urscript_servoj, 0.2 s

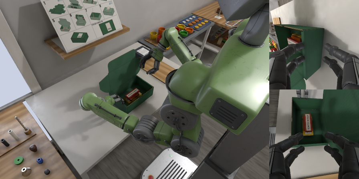R joints 10 -27 96 43 88 -134 53, 501 -120 983, 15 58 -80, 99 -5 15, 49, tips 18 -32 146, 18 32 146, -18 33 146, -18 -33 146. L joints 18 -20 75 42 94 -135 -47, 473 148 870, 2 -69 -72, -1 72 -69, 45, tips 18 30 146, 18 -30 147, -18 -30 147, -18 30 147. Torso joints 687. Base. Camera -51 551 1703, 48 -50 -72, -70 -71 3
servoj([0.1748, -0.4645, 1.6834, 0.7543, 1.5332, -2.3362, 0.9202]) # right
rq_move(156) # right
set_thumb([0.018, -0.032, 0.146]) # right
set_index([0.018, 0.032, 0.146]) # right
set_middle([-0.018, 0.033, 0.146]) # right
set_ring([-0.018, -0.033, 0.146]) # right
servoj([0.3081, -0.3531, 1.3172, 0.7341, 1.6399, -2.3541, -0.8232]) # left
rq_move(165) # left
set_thumb([0.018, 0.030, 0.146]) # left
set_index([0.018, -0.030, 0.147]) # left
set_middle([-0.018, -0.030, 0.147]) # left
set_ring([-0.018, 0.030, 0.147]) # left
set_torso([0.687])
set_base([0.000, 0.000, 0.0000])

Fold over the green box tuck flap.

servoj([0.3304, -0.2972, 1.6378, 0.5689, 1.8117, -2.3861, 0.8342]) # right
set_middle([-0.018, 0.032, 0.146]) # right
servoj([0.2962, -0.3550, 1.3003, 0.7450, 1.6019, -2.3412, -0.8299]) # left
rq_move(195) # left
set_index([0.018, -0.014, 0.144]) # left
set_middle([-0.018, -0.019, 0.145]) # left
set_ring([-0.018, 0.031, 0.147]) # left
set_base([0.000, 0.000, -0.0002])
